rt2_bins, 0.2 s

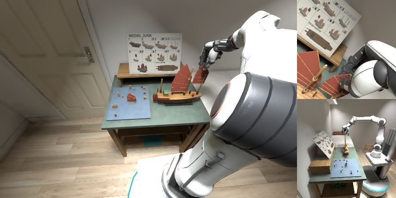R 557 -273 302, 12 0 -99, 99 -4 12, 0, tips 21 56 176, 33 74 177, 8 73 177, -14 61 80, -29 55 76. Base. Head -8 47. Camera 20 144 648, 67 -9 -73, -14 -99 0

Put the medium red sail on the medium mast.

0 128 128 127 128 128 128 254 128 128 128 128 128 128 128 128 128 128 128 128 128 128 128 128 128 128 128 128
